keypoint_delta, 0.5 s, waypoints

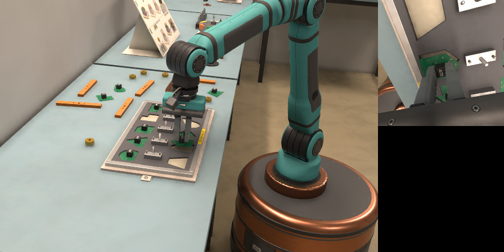R 16 594 1131, 0 100 0, -99 0 16, 15. Camera 647, 3 44 90, 100 -6 0

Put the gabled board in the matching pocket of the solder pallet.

R500518500485500502515500498
